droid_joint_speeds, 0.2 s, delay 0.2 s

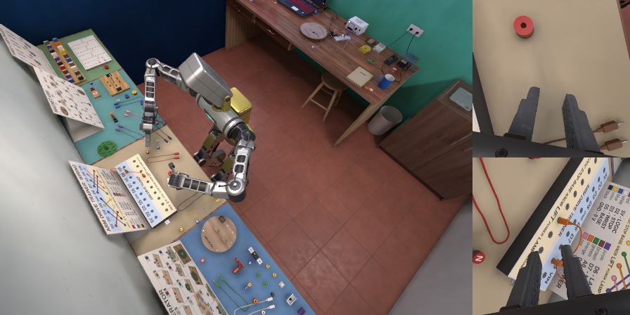R joints 93 70 -97 129 -109 38 -84, 448 -144 149, 54 54 -65, 23 64 73, 24. L joints 104 45 -111 103 -64 68 -66, 416 134 89, -15 -32 -94, -90 43 0, 28. Torso joints 307. Base. Camera 517 623 1245, -34 -32 -88, -78 62 8

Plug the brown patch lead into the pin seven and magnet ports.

[-0.03, 0.12, 0.16, 0.10, 0.42, -0.01, 0.97, 0.78, -0.21, 0.02, 0.08, -0.28, 0.15, 0.77, -1.42, 0.75, 0.000, 0.000, 0.000, 0.00]
